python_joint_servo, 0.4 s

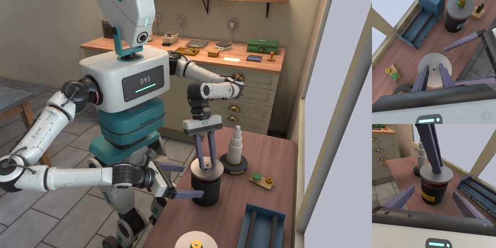R joints 47 64 -67 118 -78 29 -40, 446 -76 114, 30 82 -48, 94 -35 -2, 128. L joints 76 18 -69 108 -119 96 54, 474 -11 167, 36 -19 -91, -46 -89 0, 34. Torso joints 350. Base. Camera 888 -587 779, -57 63 -53, 74 67 0
right.servo_j([0.828, 1.109, -1.168, 2.054, -1.361, 0.506, -0.694])
right.gripper.move(0.128)
left.servo_j([1.320, 0.317, -1.209, 1.892, -2.075, 1.674, 0.951])
left.gripper.move(0.034)
torso.move(0.350)
base.move(0.000, 0.000, 0.000)

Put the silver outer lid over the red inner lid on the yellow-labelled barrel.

left.servo_j([1.301, 0.356, -1.207, 1.897, -2.044, 1.609, 0.797])
left.gripper.move(0.024)
